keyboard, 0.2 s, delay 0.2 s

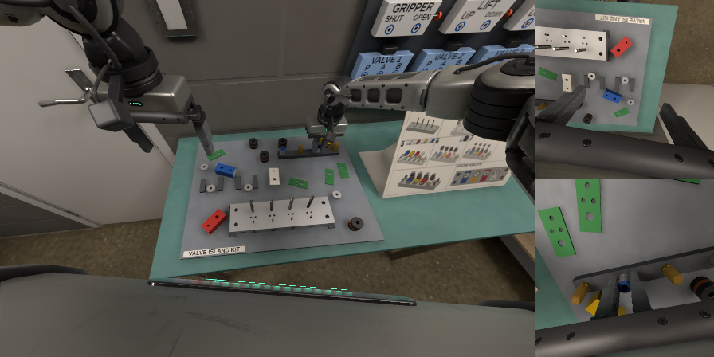R 176 467 426, 0 100 0, -100 0 -9, 17. L -170 250 233, 0 100 0, -100 0 7, 110. Base. Head 4 57. Camera 1330, 0 84 54, 100 0 0

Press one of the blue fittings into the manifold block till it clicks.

R> r14 x16 L> a1 f2 w4
